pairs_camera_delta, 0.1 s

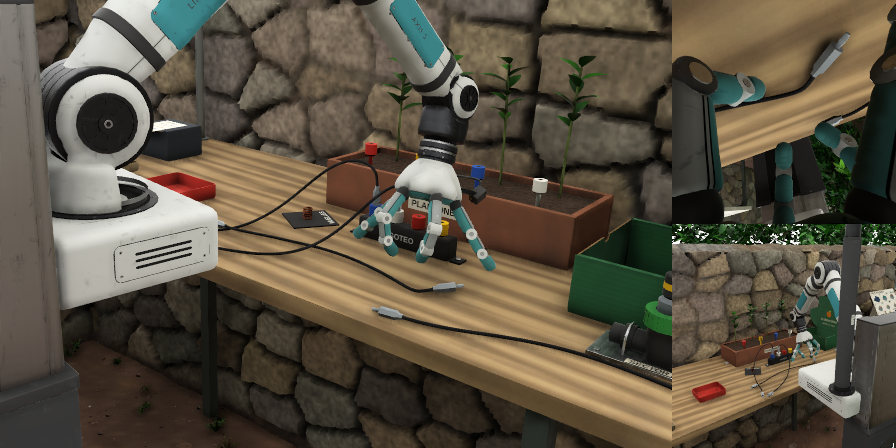R 120 48 1187, -23 97 -1, -40 -10 -91, 62, tips 0 -39 141, 111 -36 131, 23 31 141, -23 31 141, -113 -37 129. Base. Camera 476, 4 -94 -33

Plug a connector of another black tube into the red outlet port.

position x=+0 y=+0 z=+0 rotation rx=+0.5 ry=-0.5 rz=-0.1 thumb thumb_x=+0 thumb_y=+1 thumb_z=-2 index index_x=+2 index_y=+0 index_z=-3 middle middle_x=+0 middle_y=-1 middle_z=-1 ring ring_x=+0 ring_y=+0 ring_z=-1 little little_x=+0 little_y=+0 little_z=+0
